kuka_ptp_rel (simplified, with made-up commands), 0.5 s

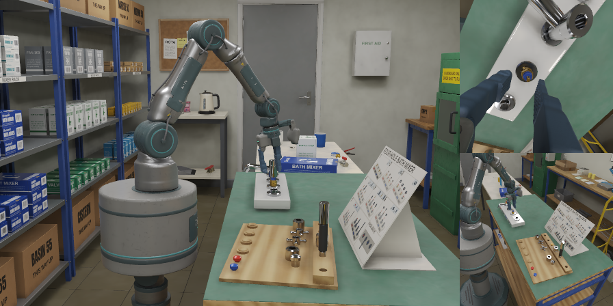R joints -34 24 117 -6 29 110, 462 276 125, 17 6 -98, 93 31 18, 45. Torso joints 175. Base. Camera 395 -1672 528, -6 98 -17, 100 6 0

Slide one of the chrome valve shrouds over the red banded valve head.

PTP_REL {A1 12.92, A2 -3.84, A3 2.82, A4 3.79, A5 3.57, A6 -13.93}
GRIP(47.3)
